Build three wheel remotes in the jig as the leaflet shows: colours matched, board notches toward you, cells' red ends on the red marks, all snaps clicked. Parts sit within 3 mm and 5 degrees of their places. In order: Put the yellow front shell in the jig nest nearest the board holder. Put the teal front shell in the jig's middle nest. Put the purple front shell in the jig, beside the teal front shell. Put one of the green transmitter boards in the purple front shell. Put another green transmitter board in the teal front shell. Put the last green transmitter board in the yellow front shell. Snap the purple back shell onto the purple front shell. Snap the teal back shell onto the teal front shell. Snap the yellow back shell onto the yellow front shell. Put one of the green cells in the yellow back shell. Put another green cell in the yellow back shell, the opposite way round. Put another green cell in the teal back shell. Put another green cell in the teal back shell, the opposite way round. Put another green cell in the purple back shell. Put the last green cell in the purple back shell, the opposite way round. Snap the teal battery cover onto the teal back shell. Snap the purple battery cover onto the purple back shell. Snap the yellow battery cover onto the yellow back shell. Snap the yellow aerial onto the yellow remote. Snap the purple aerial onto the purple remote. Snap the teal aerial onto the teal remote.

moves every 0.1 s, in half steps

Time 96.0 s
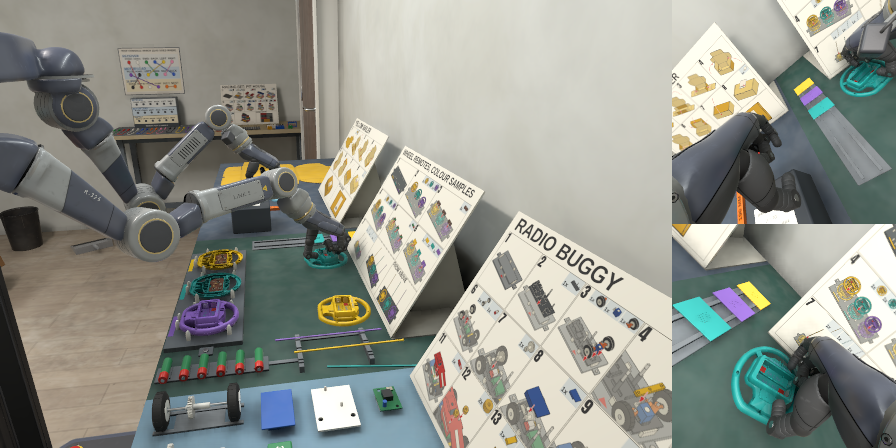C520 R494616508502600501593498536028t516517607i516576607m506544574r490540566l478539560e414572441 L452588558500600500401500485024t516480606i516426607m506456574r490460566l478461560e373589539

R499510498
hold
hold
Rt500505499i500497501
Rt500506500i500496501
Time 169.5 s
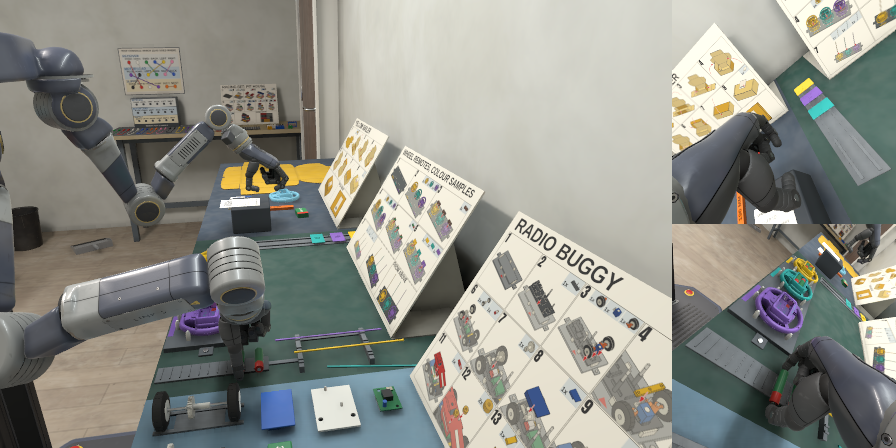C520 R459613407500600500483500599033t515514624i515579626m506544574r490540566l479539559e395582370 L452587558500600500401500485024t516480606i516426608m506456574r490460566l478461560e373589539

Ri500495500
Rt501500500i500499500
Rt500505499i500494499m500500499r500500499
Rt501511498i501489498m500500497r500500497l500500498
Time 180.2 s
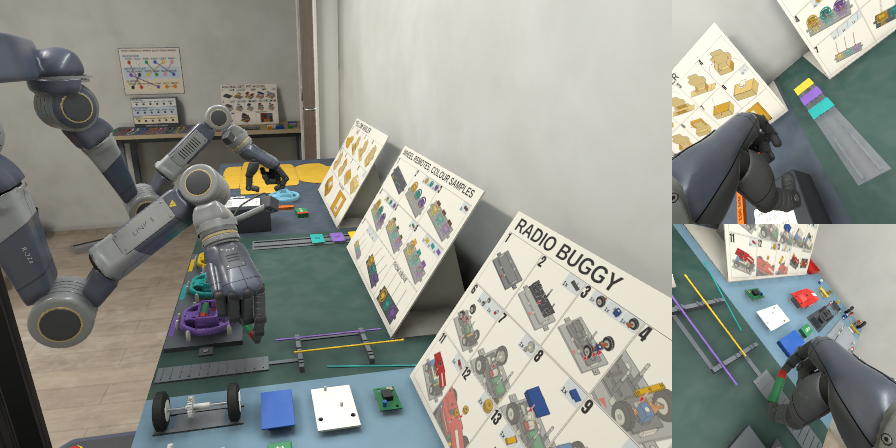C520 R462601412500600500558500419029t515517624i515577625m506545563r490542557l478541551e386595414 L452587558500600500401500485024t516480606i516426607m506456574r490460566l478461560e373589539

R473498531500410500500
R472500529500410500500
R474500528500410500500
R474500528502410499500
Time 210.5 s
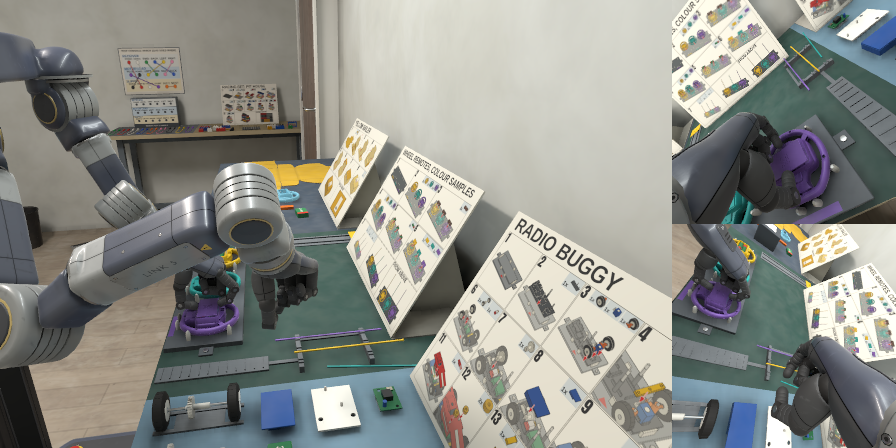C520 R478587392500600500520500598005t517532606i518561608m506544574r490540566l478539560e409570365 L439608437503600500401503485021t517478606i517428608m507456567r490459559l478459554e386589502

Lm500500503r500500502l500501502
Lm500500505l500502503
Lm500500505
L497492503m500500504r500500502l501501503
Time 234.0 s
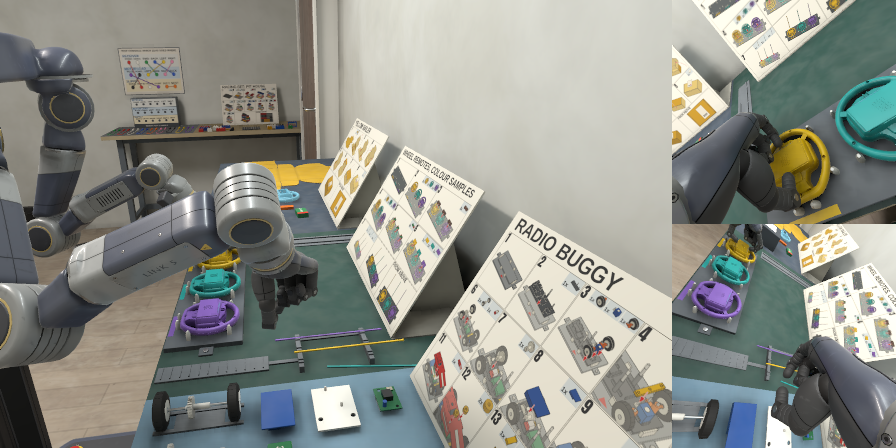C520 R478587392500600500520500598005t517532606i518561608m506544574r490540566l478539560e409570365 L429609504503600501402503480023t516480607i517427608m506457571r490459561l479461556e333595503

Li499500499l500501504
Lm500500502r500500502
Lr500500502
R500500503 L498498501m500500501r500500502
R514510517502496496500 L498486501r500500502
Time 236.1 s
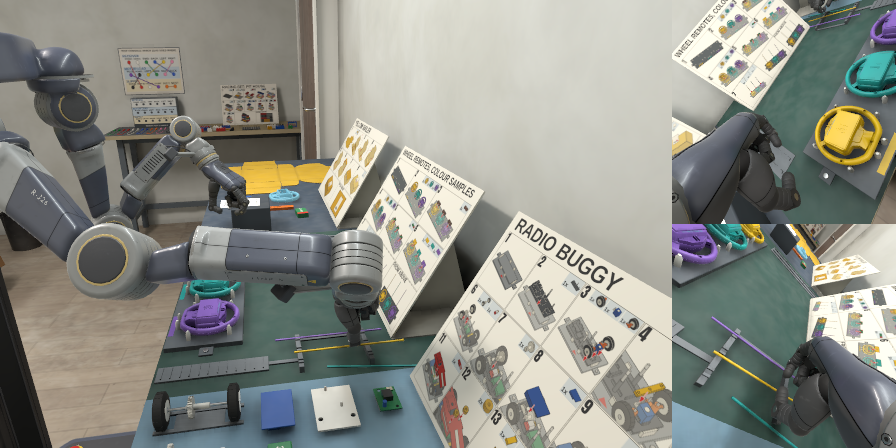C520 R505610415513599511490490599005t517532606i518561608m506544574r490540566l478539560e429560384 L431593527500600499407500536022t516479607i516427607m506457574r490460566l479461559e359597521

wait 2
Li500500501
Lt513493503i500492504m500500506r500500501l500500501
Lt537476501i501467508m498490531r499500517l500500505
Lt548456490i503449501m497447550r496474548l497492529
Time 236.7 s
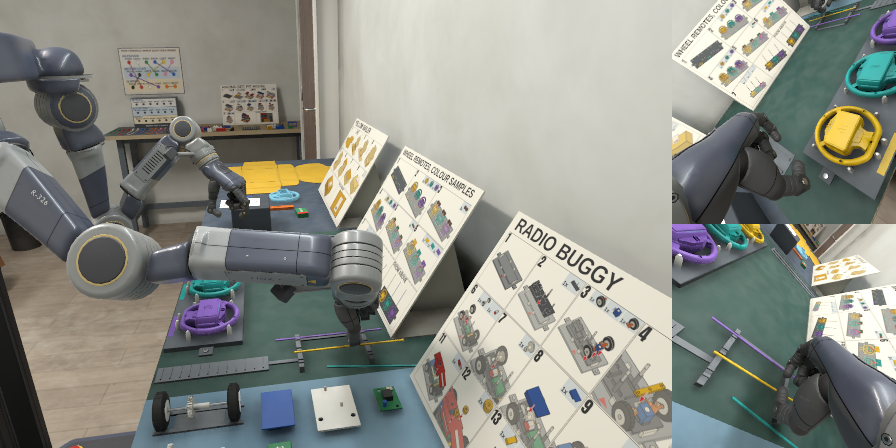C520 R505610415513599511490490599005t517532606i518561608m506544574r490540566l478539560e429560384 L432593527500600499407500536022t543465611i516404616m505453597r490461578l479462563e359597521

Lt536443475i508448489m498403528r493422545l487457544
Lt507442466i508469487m500404493r494403514l478428526
Lt490459475i507486490r496426483l484431498
Lt490479484i503493494m501489492r500477488l494466488
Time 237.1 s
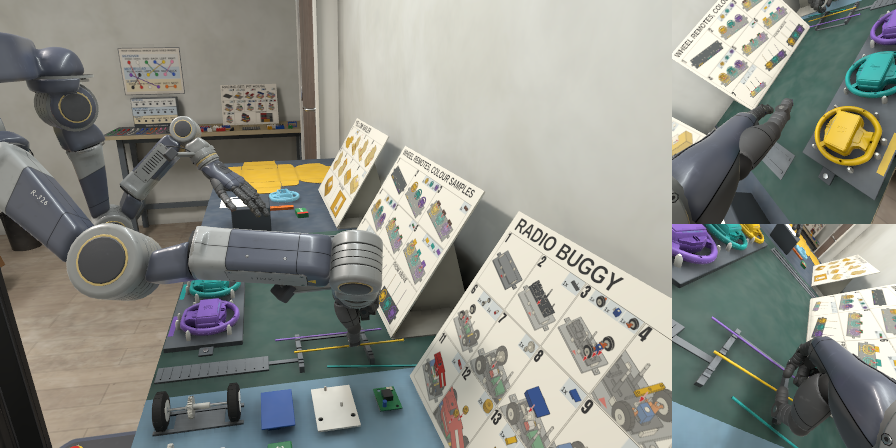C520 R505610415513599511490490599005t517532606i518561608m506544574r490540566l478539560e429560384 L432594527500600499407500536029t562400576i526361602m504349605r483362604l459388595e359597521

Lt495496498i498506506m500506505r500497497l500490493
Lt497514510i491537524m499546520r501520511l500503503
Lt489529515i491570527m500588501r504569510l506535512
Lt477541509i495573515m502590463r506592476l515569494
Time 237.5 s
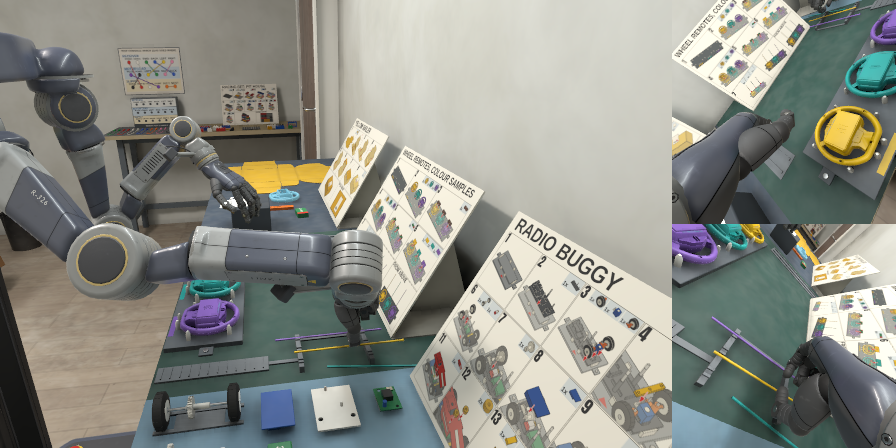C520 R505610415513599511490490599005t517532606i518561608m506544574r490540566l478539560e429560384 L431593527500600499407500536000t551418588i516412628m503424620r486413619l464409604e359597521

Lt469543496i500554500m503554454r506569451l517566465
Li501526496r503526458l504536460
Lt486515496i500505499m501503492l505507476
Lt492506498i500501500m500501494r500500494l503500491
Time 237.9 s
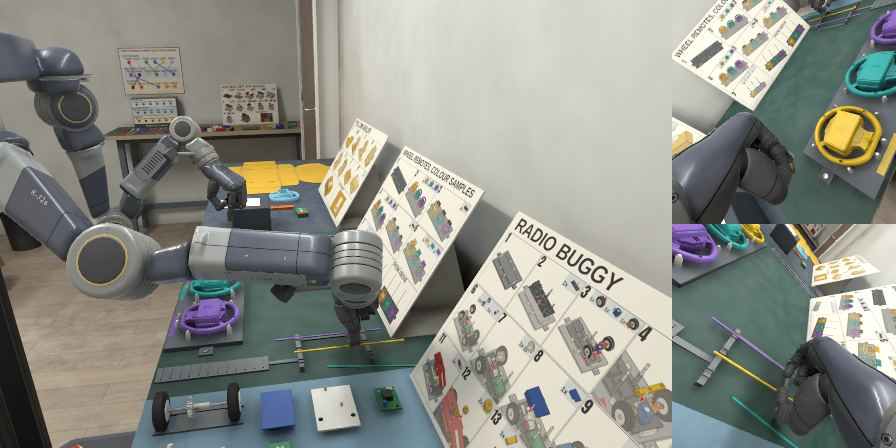C520 R505610415513599511490490599005t517532606i518561608m506544574r490540566l478539560e429560384 L431593527500600499407500536000t524454583i517449626m506457579r490460571l476461564e359597521

R498502501 Li500503499m500500495r500500495l502500495
R500516503 Lt498502498i500503499l501500497
R498528504
R498532504 L498500501t499500499
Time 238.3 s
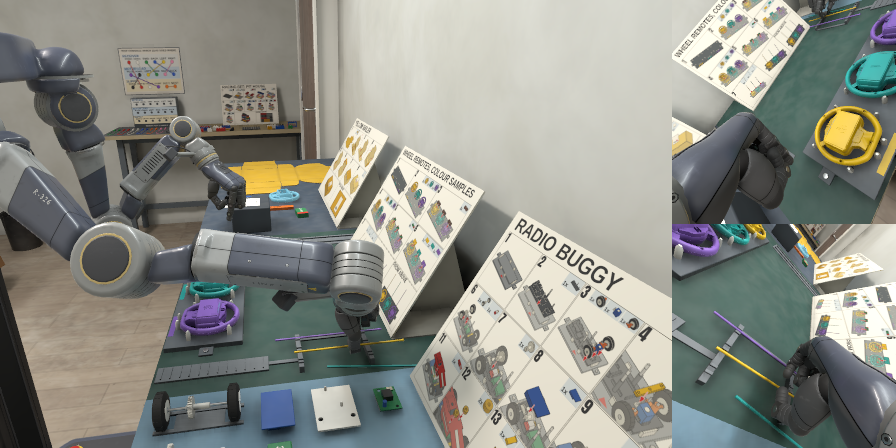C520 R505614416512599511490490599005t517532606i518561608m506544574r490540566l478539560e429560385 L432593527500600499407500536000t521456581i517452625m506457575r490460566l478461560e359597521

R497526503
R497514500
hold
hold
Rt500504500i500496500
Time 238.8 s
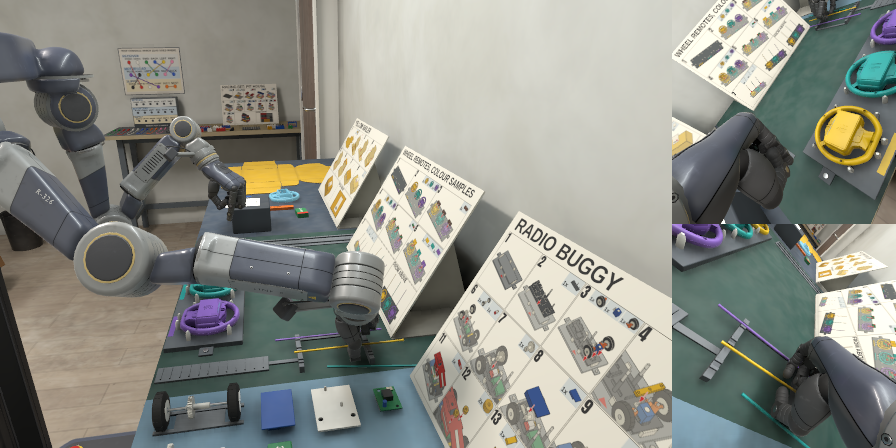C520 R505617416513599511490490599005t517532606i518561608m506544574r490540566l478539560e430560386 L432594527500600499407500536000t521456580i517452625m506457575r490460566l478461560e359597521

Rt500505500i501495500
Ri501495500
Ri501495500
Rt500501500i500495500
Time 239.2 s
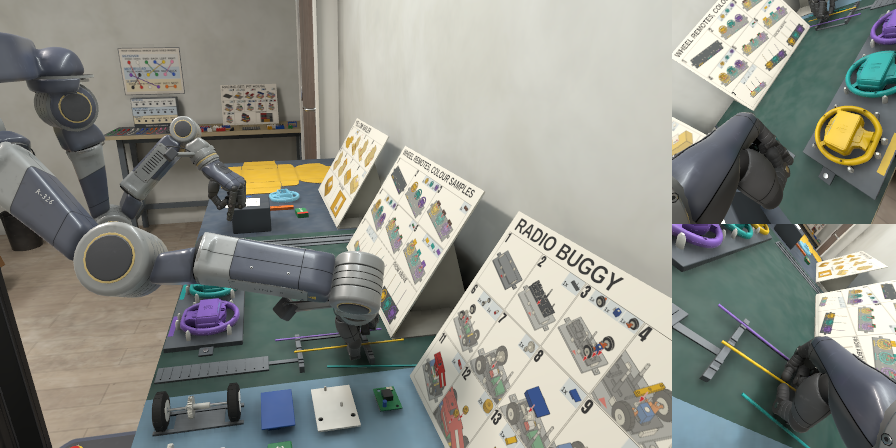C520 R505617416513599511490490599000t518537606i519555608m506544574r490540566l478539560e430560386 L432594527500600499407500536000t521456580i517452625m506457575r490460566l478461560e359597521

Rt500501500i500495500
Rt500498500i500499500
Rt501501498i501497498m500500499r500500499l501500499
Rt501506496i501494496m500500497r500500497l501500497
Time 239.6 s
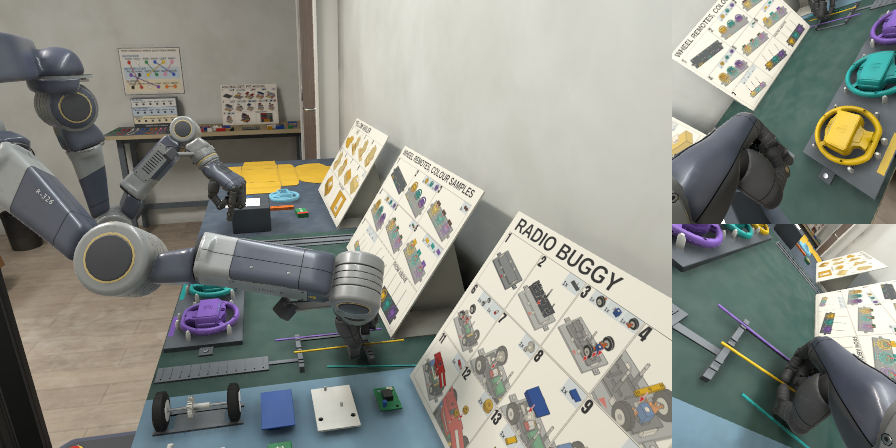C520 R505617416513599511490490599000t518536606i519553608m507544574r490540566l479539560e430560386 L432594527500600499407500536000t521456580i517452625m506457575r490460566l478461560e359597521

Rt501509495i502492495
Ri501494496m500500497r500500497l501500497
Rt501508497i500492496m500500497r500500497l501500497
Rm500500497r500500497
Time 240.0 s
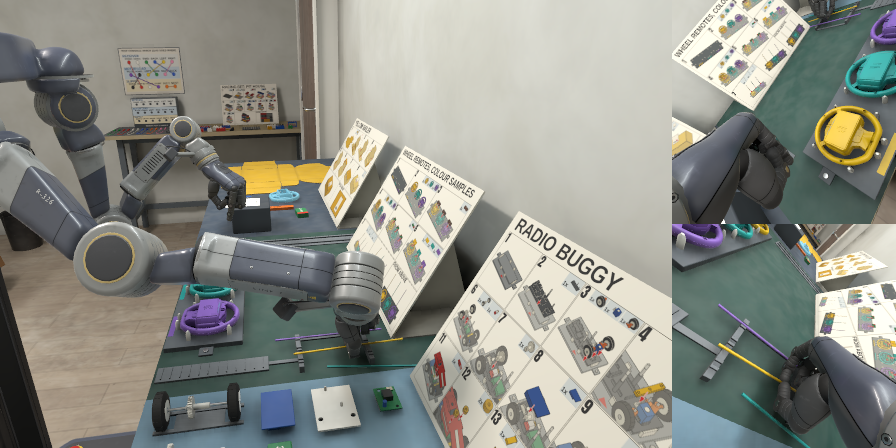C520 R505617416513599511490490599000t518539605i520551607m507544570r490540562l479539556e430560386 L432594527500600499407500536000t521456580i517452625m506457575r490460566l478461560e359597521

Rm500500497r500500497l500500498
Rt501506498i500494496m500500497r500501497l500500498
Rt500503500i499497498m500500497l500501499
R496492501m500501499r499502500
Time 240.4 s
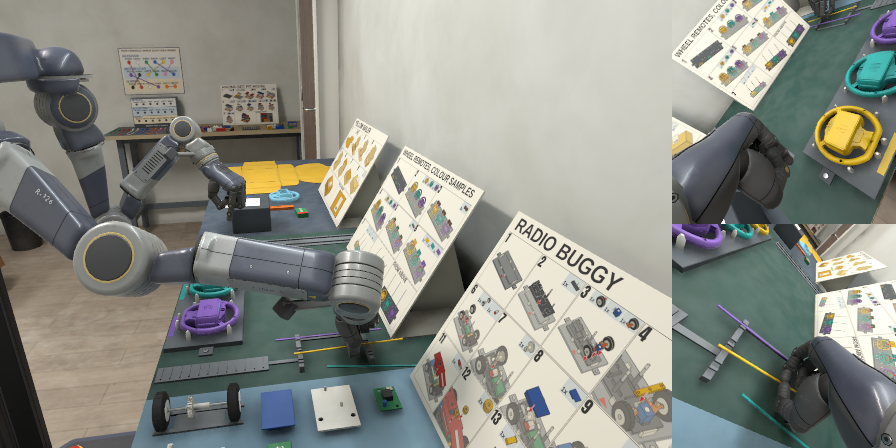C520 R505617416513599511490490599000t518539605i520551608m507544566r491540558l479539553e430560386 L431594527500600499407500536000t521456580i517452625m506457575r490460566l478461560e359597521

R496482501m500500501r499501501l500501501
R490472501
R481464503t501503498m500500502r500500502l500500501
R471464525t501504498i501496497m500500502l500500501e477522483
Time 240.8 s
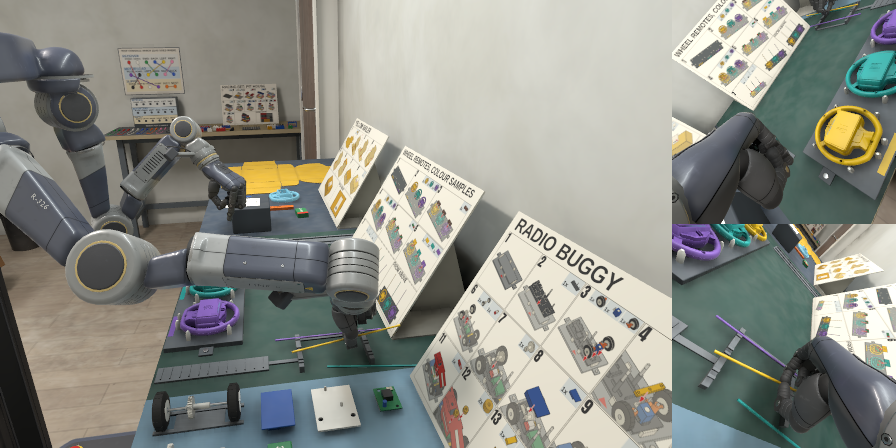C520 R503612416513599511490490599000t517539606i519551608m507544567r490541560l478540554e427563383 L432594527500600499407500536000t521456580i517452625m506457575r490460566l478461560e359597521

R463470552
R461482578
R463492592
R467498600
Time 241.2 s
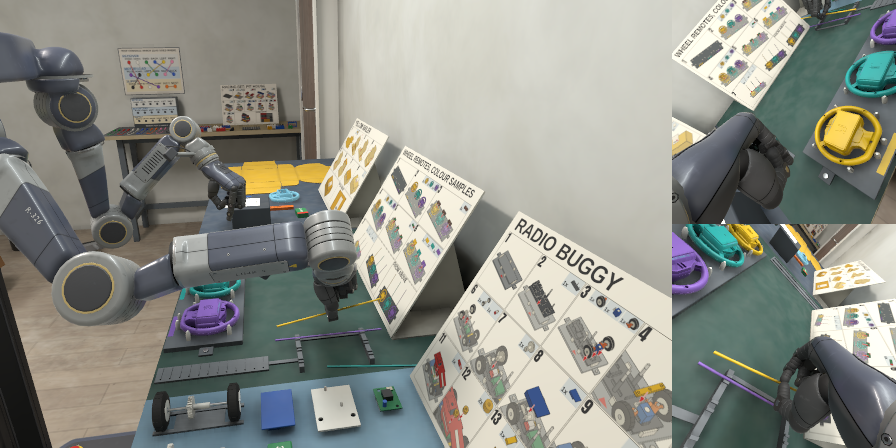C520 R496608431513599511490491599000t518539606i520551608m507544568r490541561l478540555e422570384 L431594527500600499407500536000t521456580i517452625m506457575r490460566l478461560e359597521

R467498600
R468498598500498500500
R467498597e501510528
R467500597e502508530
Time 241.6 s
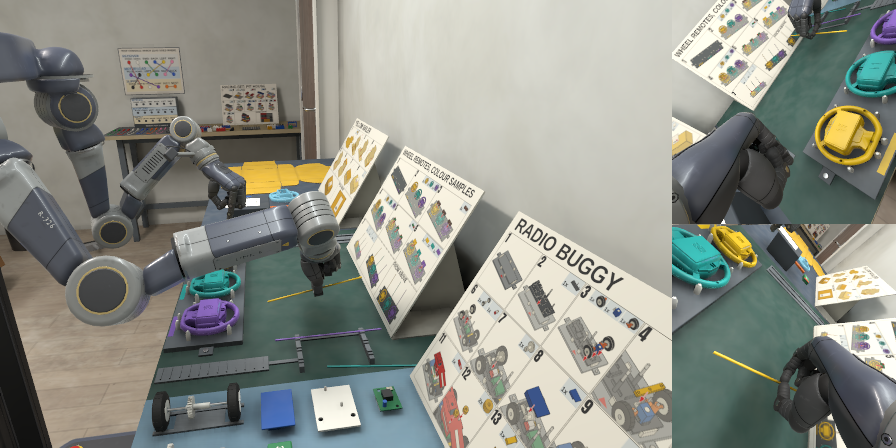C520 R489608453512599510489491599000t518539606i520551608m507544568r490541561l478540555e421574391 L432594527500600499407500536000t521456580i517452625m506457575r490460566l478461560e359597521

R467500597e503506534
R465498598
R465498598
R467498597
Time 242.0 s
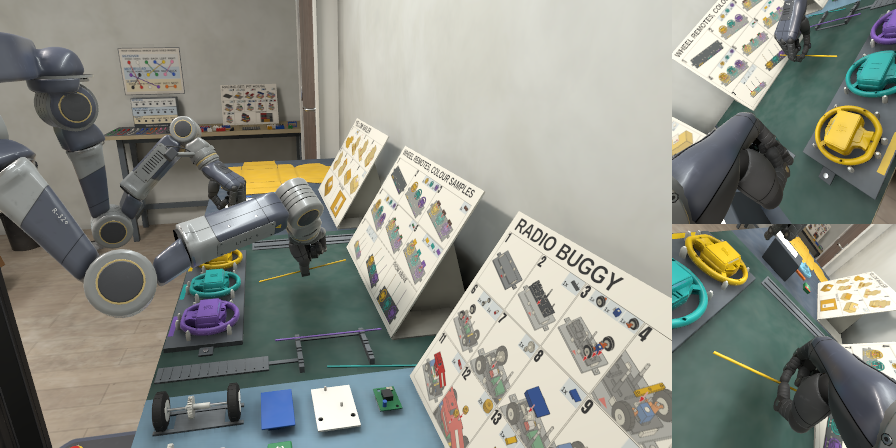C520 R482608474512599510489491599000t518539606i520551608m507544568r490541561l478540555e421575399 L432594527500600499407500536000t521456580i517452625m506457575r490460566l478461560e359597521

R467498597502498499500
R467498597
R467498597
R470498591
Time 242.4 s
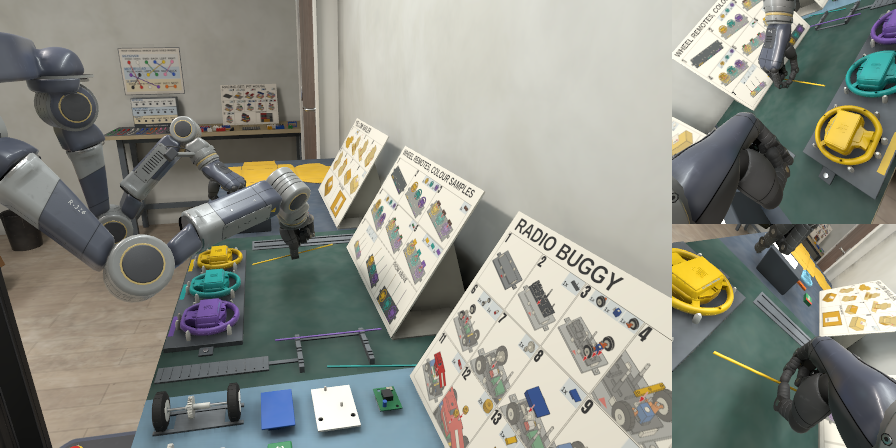C520 R475608496512599511488491599000t518539606i520551608m507544568r490541561l478540555e423574410 L432594527500600499407500536000t521456580i517452625m506457575r490460566l478461560e359597521

R471498583e513482546
R476498565500498500500
R484498546
R490498522503500500500
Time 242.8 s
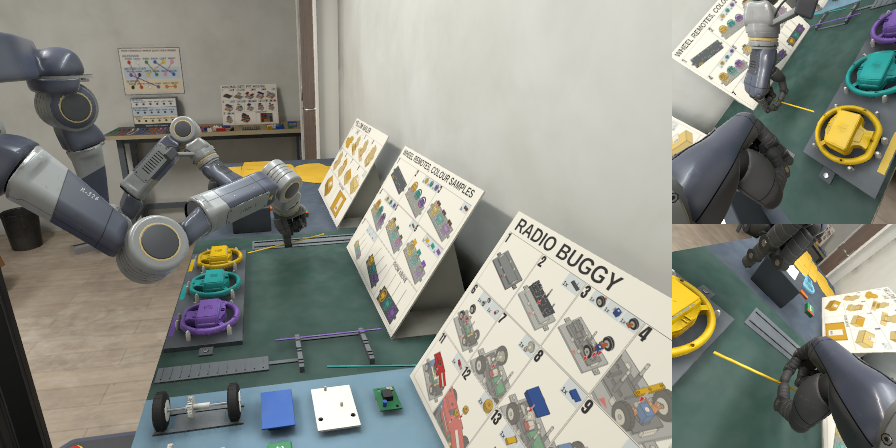C520 R470608511512599510487491599000t518539606i520551608m507544568r490541561l478540555e425570419 L431594527500600499407500536000t521456580i517452625m506457575r490460566l478461560e359597521

hold
R497498497
hold
hold
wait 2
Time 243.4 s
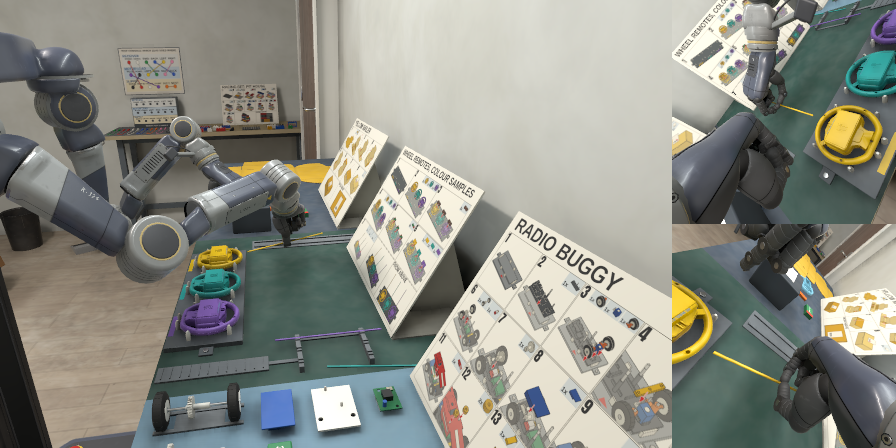C520 R469608512512599511488490599000t518539606i520551608m507544568r490541561l478540555e425571419 L432594527500600499407500536000t521456580i517452625m506457575r490460566l478461560e359597521

R499500496
hold
hold
R499498498
hold
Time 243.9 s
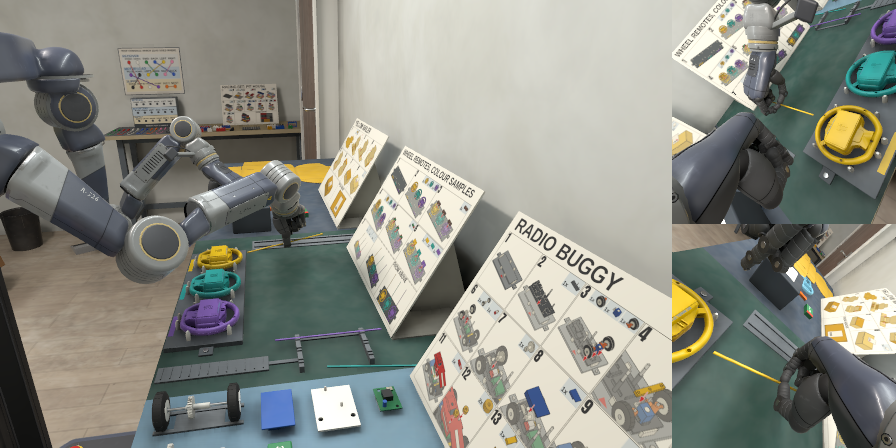C520 R470608511512599511488490599000t518539606i520551608m507544568r490541561l478540555e425571419 L432594527500600499407500536000t521456580i517452625m506457575r490460566l478461560e359597521

R487498498498502504500 L501502489502496496500
R466500495498506510500 L502508472502490490500
R454502492498508513500 L505516454501484483500
R453504491497506515500 L507520441502478477500
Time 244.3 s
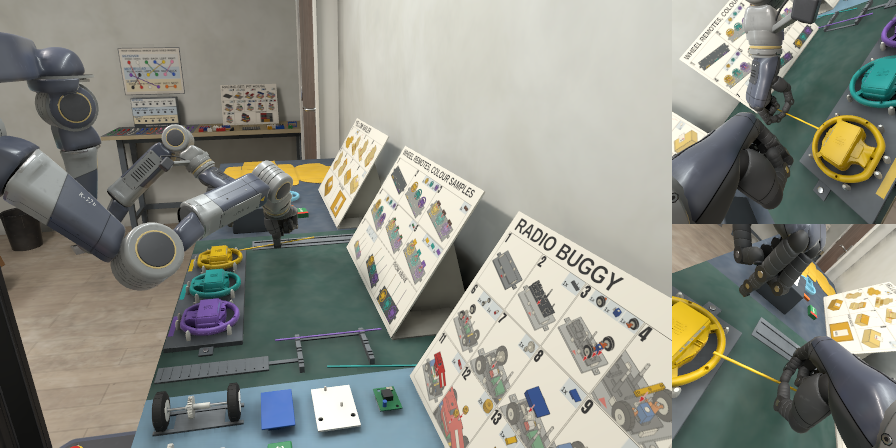C520 R462608510505599509493491599000t518539606i520551608m507544568r490541561l478540555e423573417 L433596520509600500404508528000t521456580i517452625m506457575r490460566l478461560e352598514

R464504494498504513500 L511522436504476473500
R480506496498504507500 L511522436504476473500
R490508498500502503500 L507518444502480477500
R496510498 L506514458500484482500
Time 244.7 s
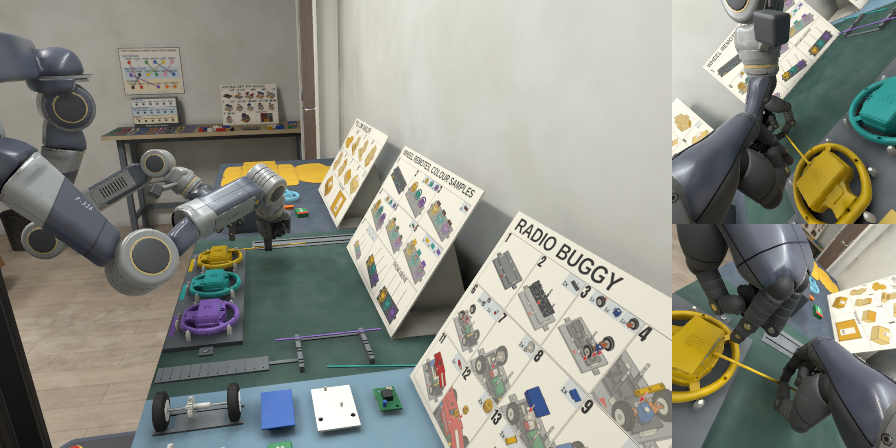C520 R458610510500600508495492600000t518539606i520551608m507544568r490541561l478540555e421575416 L436601508525597505404524512000t521456580i517452625m506457575r490460566l478461560e333595500

R499508498 L504508473501490489500
L500504487500496494500
L500500497
hold
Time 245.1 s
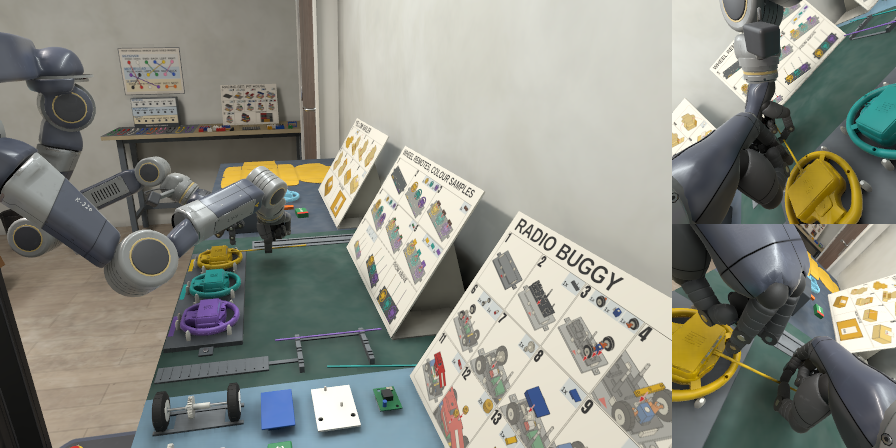C520 R458611510500600508495492600000t518539606i520551608m507544568r490541561l478540555e421575416 L437601506529596506405528509000t521456580i517452625m506457575r490460566l478461560e328593497

hold
L497512500
R498498501500500503500 L497524500
L499522498
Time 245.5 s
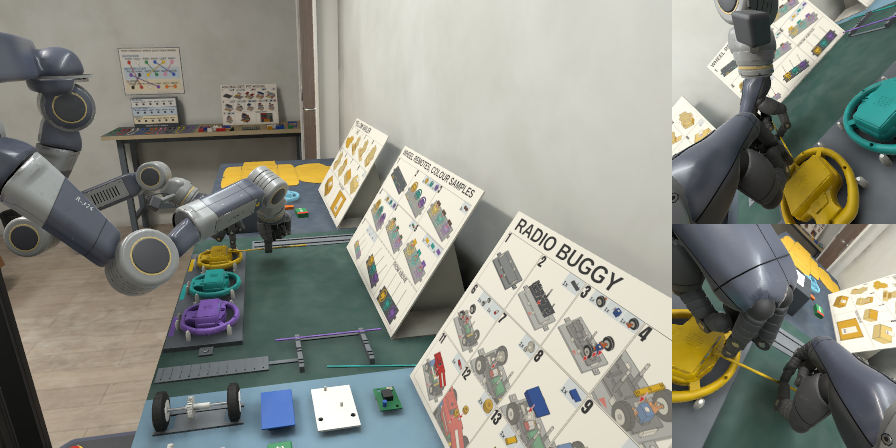C520 R458611510499600508495492600000t518539606i520551608m507544568r490541561l478540555e421575417 L437605506529596506404528509000t521456580i517452625m506457575r490460566l478461560e327592496

L499514498
R497500500 L497510500
L497512500i500501500
L497516500
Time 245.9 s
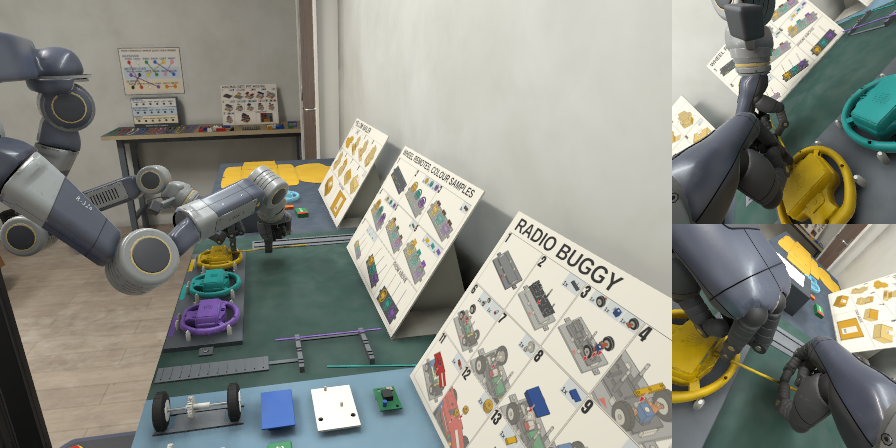C520 R458611510499600508495492600000t517539606i519551608m507544568r490541561l478540555e421575417 L437606506530595506405529509000t521456580i517452625m506457575r490460566l478461560e326591495

L497518500
L497518500
L497518500
Rt502505498i501494497m500500499r500500499
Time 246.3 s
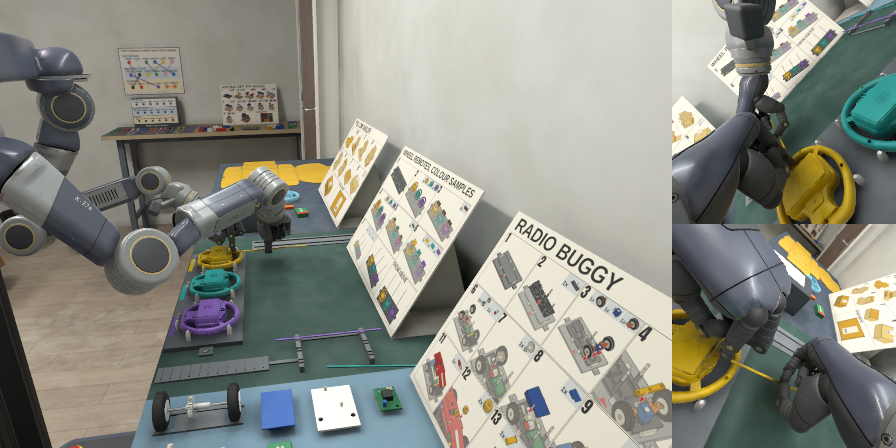C520 R458611510499600508495492600000t517539606i519551608m507544568r490541561l478540555e421575417 L437606506530595506405530509000t521456580i517453624m506457575r490460566l478461560e325591495

R500498500
Rt502506497i501493495m500500498r500501498l501500499
Rt502508496i501492494l501500498 Li500499500
R499500498
Rt502509495i501491493m500501498r500501498l500501498 L499514498i500498501
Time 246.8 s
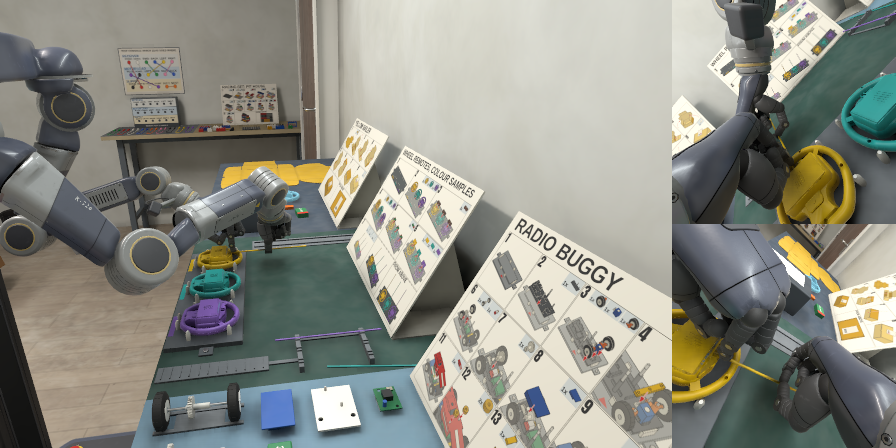C520 R458611510499600508495492600000t518539606i520551608m507544566r490542559l479540553e421575417 L437606506530595506405530509000t521456580i517453624m506457575r490460566l478461560e325591495

R497500500498500501500 L496502498e506502495
Rt502510495i501490493m500501498r500501498 L496488498e510504499
L499476498
L499468498
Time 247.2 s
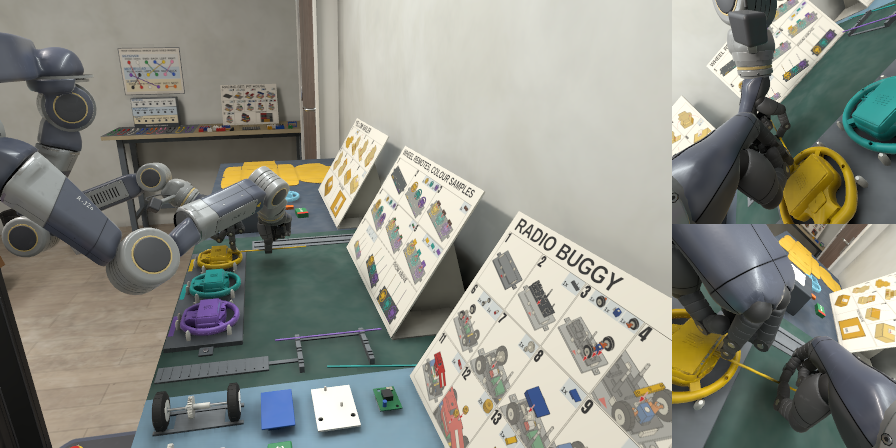C520 R458611510498600508495492600000t518539606i519551608m507545564r490543557l478541552e421575417 L437604506529596506405528509000t521456580i517452625m506457575r490460566l478461560e327592496

R499496498 L497478500i499500500
R499492498
R499490498
R499488498
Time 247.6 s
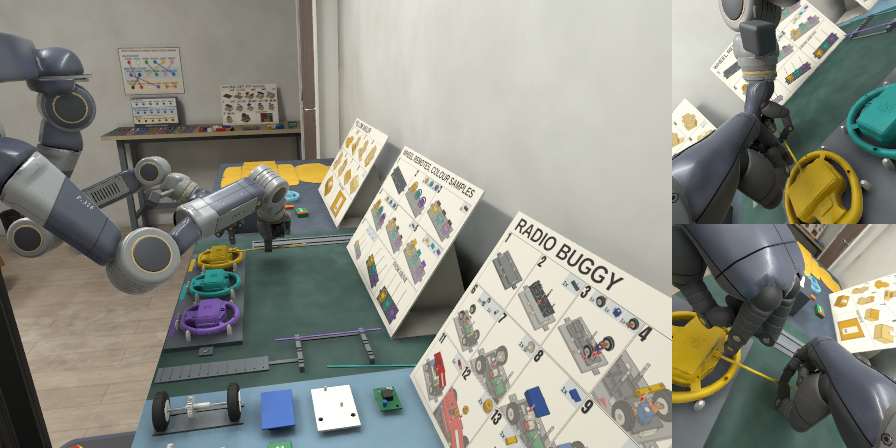C520 R458610510498600508495492600000t517539607i519551608m507545564r490543557l478541552e422575417 L437601506529596506404528509000t521456580i517452625m506457575r490460566l478461560e328593497

R500488500
R500490500
R497494500t503509495i502491494m500500499l500500499
Rt502505497i501494496
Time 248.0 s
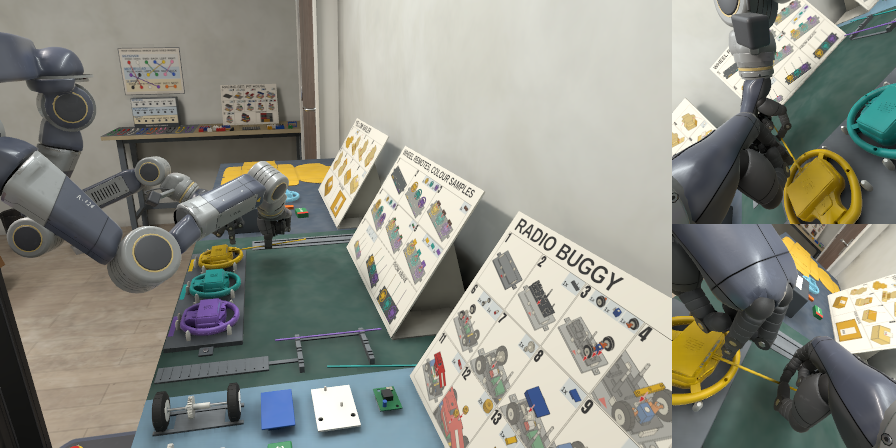C520 R458608510498600508495492600000t517539607i519551608m507545564r490543557l478541552e422574417 L437601506529596506404528509000t521456580i517452625m506457575r490460566l478461560e328593497

Rt502504498i501496497m500499502r500499502l501499501
hold
Rm500499504r500499503l501499503
hold
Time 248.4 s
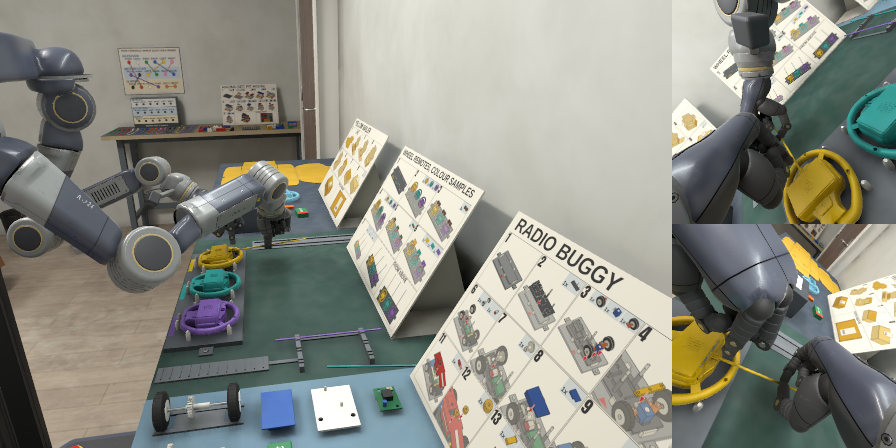C520 R458608510498600508495492600000t518539607i519551608m507544566r490542559l479540553e422574417 L437601506529596506404528509000t521456580i517452625m506457575r490460566l478461560e328593497

L499500498
hold
hold
L497498497
Rm500500501r500499501l500500501
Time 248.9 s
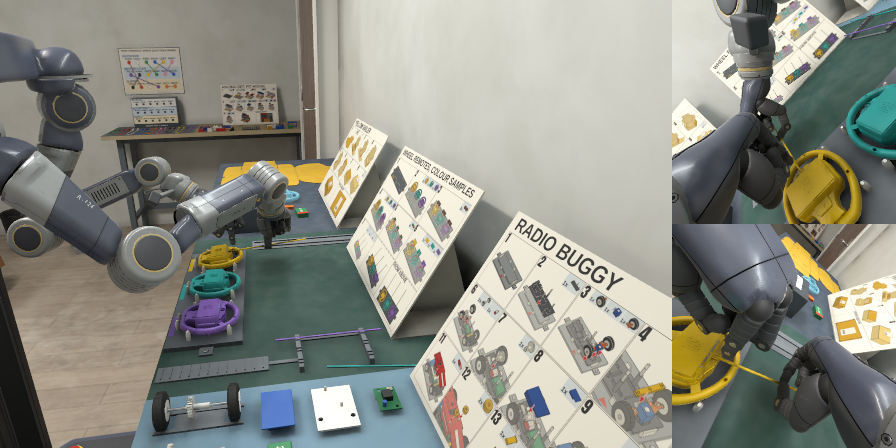C520 R458608510498600508495492600000t518539607i519551608m507544568r490542560l479540554e422574417 L437601506529596506404528509000t521456580i517452625m506457575r490460566l478461560e328593497

hold
R499500498 L498490504
R499504496 L498474513
R499508496501500502500 L496464517
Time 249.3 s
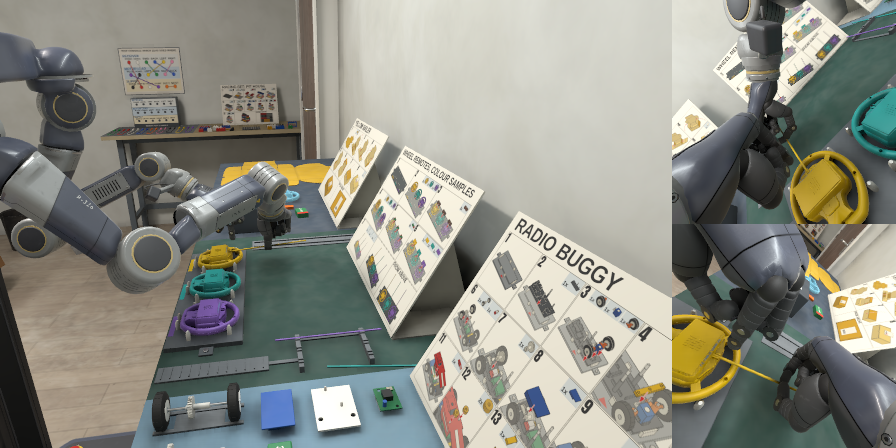C520 R458609509498600508495492600000t518539607i519551608m507544568r490541561l479540555e422574417 L437598507529596506405528509000t521456580i517452625m506457575r490460566l478461560e330593498

R499508496 L495466515
R497506497 L496476511
R497506497t502505497i501495496
R499504498t501503499i500497498
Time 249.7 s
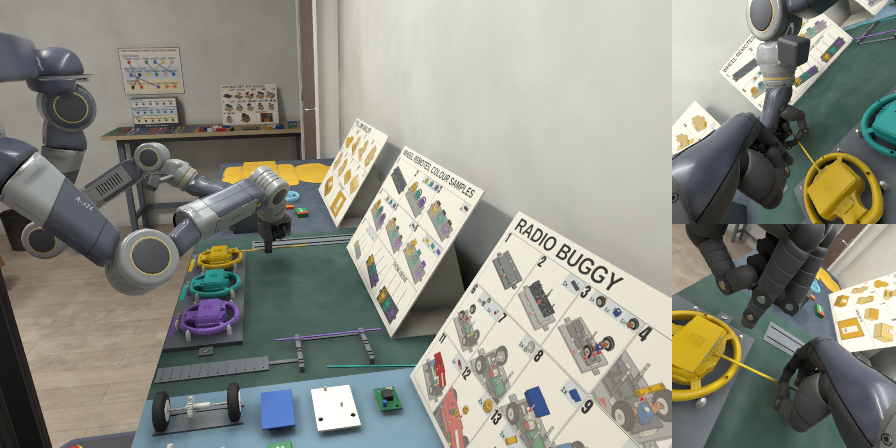C520 R458611509498600508495492600000t518539606i519551608m507544568r490541561l479540555e421575417 L436594509529596506405528509000t521456580i517452625m506457575r490460566l478461560e333595500

R499502498t500500501i500499500
Rt500498500i500501500
Rt500497500i500503500
Rt500495500i500504500
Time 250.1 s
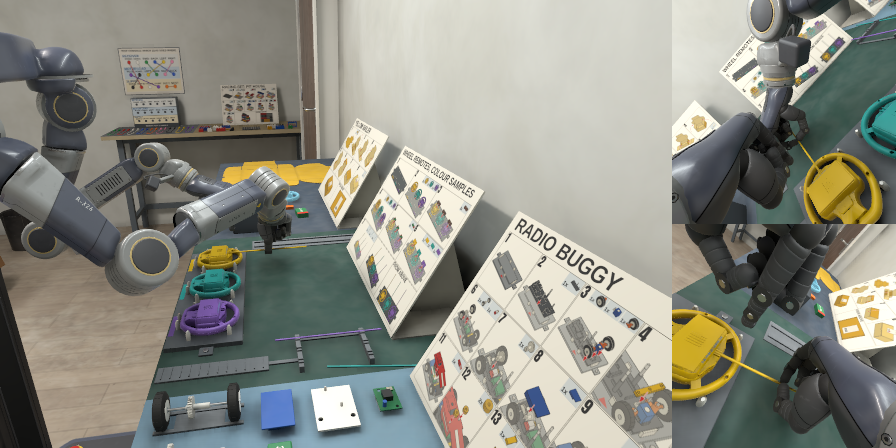C520 R458611509498600508495492600000t518537607i519553608m507544568r490541561l479540555e421575417 L436594509529596506404528509000t521456580i517452625m506457575r490460566l478461560e333595500

Rt500492501i499510500m500500501r500500501l500500501
Rt500494501m500500503r500500502l500500502
Rt500499500m500500504r500499503
Rt500501499m499500504r500499503l500500502
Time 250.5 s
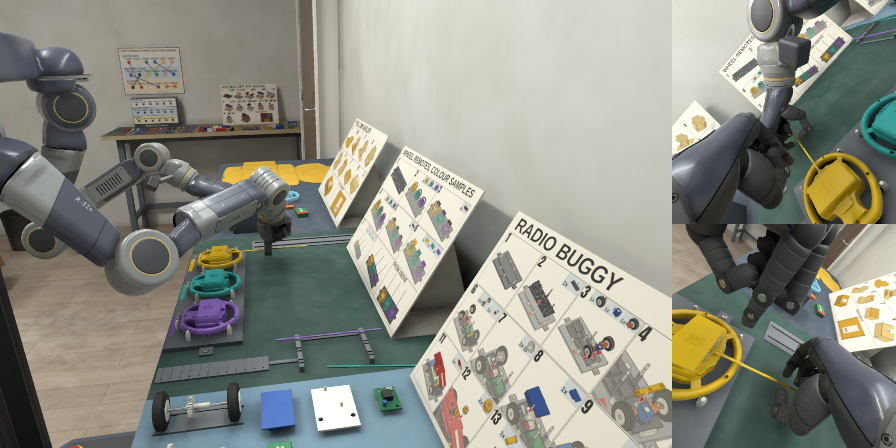C520 R458611509498600508495492600006t517532607i518562608m507543572r490540563l478540557e421575417 L436594509529596506404528509000t521456580i517452625m506457575r490460566l478461560e333595500

hold
Rr500500502l500500501
Rm500500501l500500501
Rl501499501
Rl501499501
hold
R499492498
R499478498
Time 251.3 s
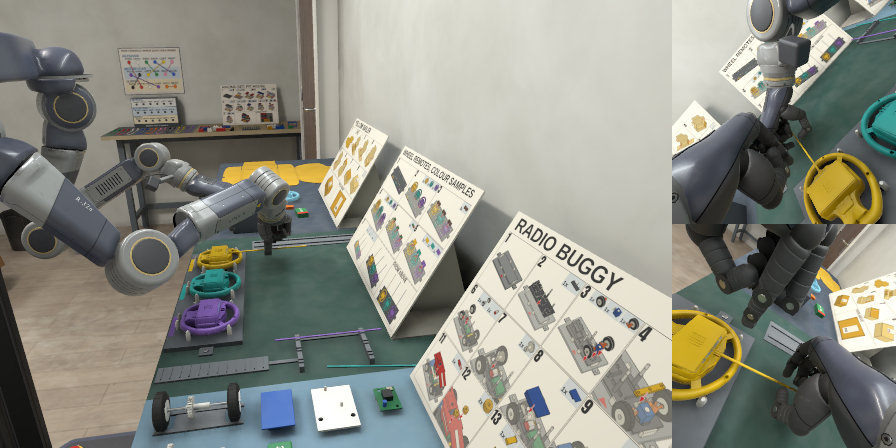C520 R458611509498600508495492600006t517532606i518562608m506543574r490540566l479539559e421575417 L436594509529596506404528509000t521456580i517452625m506457575r490460566l478461560e333595500

R500468494
R502468487
R511474470
R521482445e505498466
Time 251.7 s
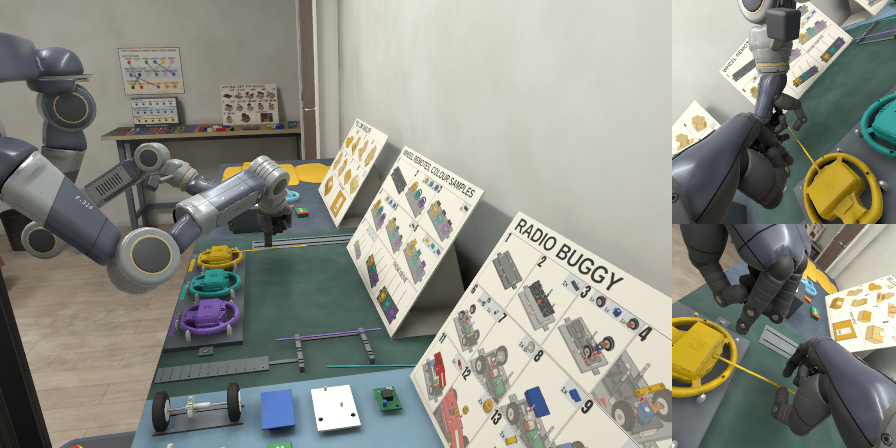C520 R460604506498600508495492600006t517532606i518562608m506543574r490540566l479539559e422574415 L436594509529596506404528509000t521456580i517452625m506457575r490460566l478461560e333595500

R532492423500498500500
R537498408
R539498404500498500500
R540498402
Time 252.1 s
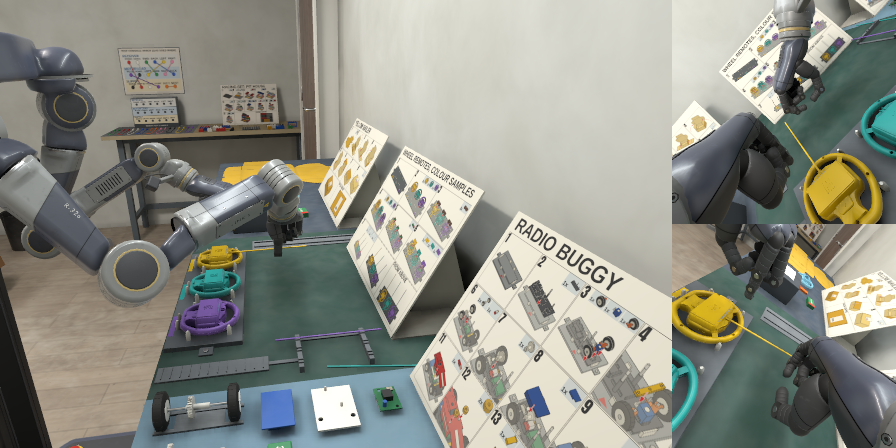C520 R468603487498600509494491599006t517532606i518562608m506543574r490540566l479539559e422575405 L436594509529596506404528509000t521456580i517452625m506457575r490460566l478461560e333595500

R539500404
R540500402
R542498404500498500500
R542498404e509484461
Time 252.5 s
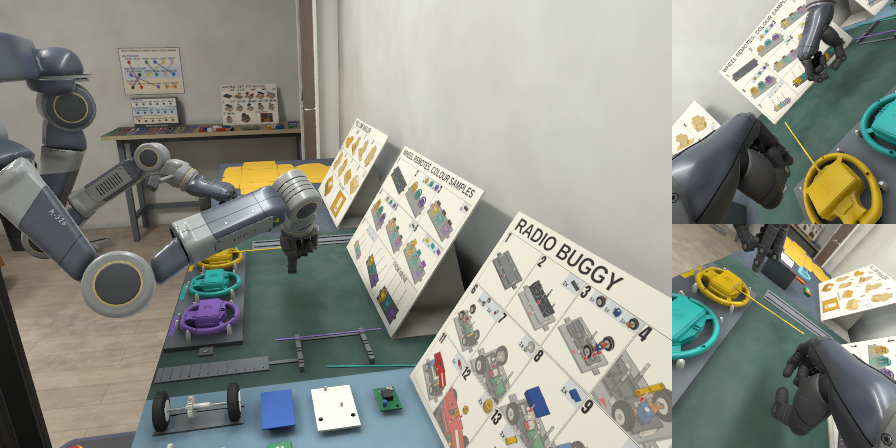C520 R477603466498600509493491599006t517532606i518562608m506543574r490540566l479539559e421575397 L436594509529596506404528509000t521456580i517452625m506457575r490460566l478461560e333595500

R539500404
R540500402499498498500
R540498405
R540498405
